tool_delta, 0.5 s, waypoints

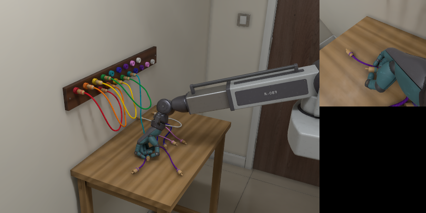R -37 780 1176, 19 81 -55, -92 35 19, 9, tips 17 28 104, 18 67 105, 6 37 87, -8 31 77, -18 32 70. Base. Camera 784, 0 42 91, 100 -1 0

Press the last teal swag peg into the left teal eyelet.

R496501506500500500492t500505500i501491499m500500500r500500500l500500501 B500500500
